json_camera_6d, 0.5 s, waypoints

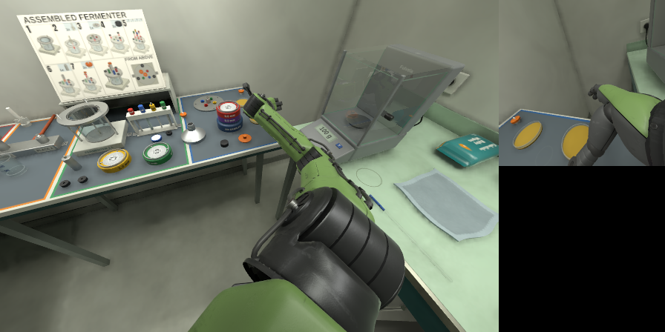R 52 -272 809, -30 -9 95, 91 -32 26, 96, tips 15 -36 106, 21 130 107, 4 130 108, -13 131 104. Base. Camera 517, 0 -66 -75
{"arm": {"position": [0.052, -0.272, 0.809], "rotation": [-0.286, -0.942, -0.176, 0.910, -0.325, 0.259], "gripper": 0.096, "thumb": [0.015, -0.036, 0.106], "index": [0.021, 0.130, 0.107], "middle": [0.004, 0.130, 0.108], "ring": [-0.013, 0.131, 0.104]}, "base": [0.000, 0.000, 0.000]}

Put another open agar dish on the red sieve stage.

{"arm": {"position": [0.055, -0.249, 0.838], "rotation": [-0.310, -0.933, -0.182, 0.892, -0.351, 0.283], "gripper": 0.096, "thumb": [0.014, -0.036, 0.106], "index": [0.021, 0.129, 0.107], "middle": [0.004, 0.129, 0.109], "ring": [-0.013, 0.131, 0.104]}, "base": [0.000, 0.000, 0.000]}
